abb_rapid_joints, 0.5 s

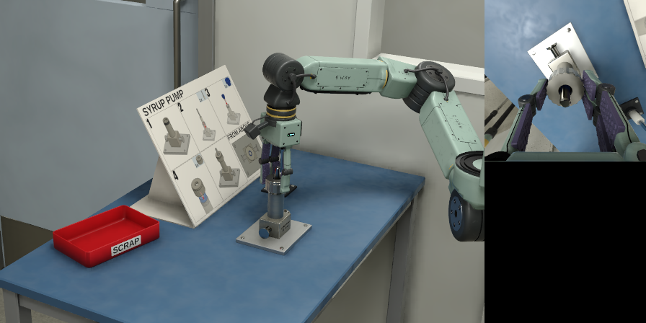R joints 58 114 -74 105 -63 97 -6, 670 9 138, 1 0 -100, 86 -52 1, 48. Torso joints 566. Camera -19 1483 852, 43 -82 -38, -88 -47 2
MoveAbsJ [57.6,113.7,-73.9,105.5,-63.0,97.3,-5.6], vmax, fine, tool0;
g_MoveTo 48.3;
Set_torso [566.0];

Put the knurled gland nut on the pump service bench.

MoveAbsJ [55.0,106.8,-68.8,105.2,-67.5,104.3,-55.5], vmax, fine, tool0;
g_MoveTo 35.1;
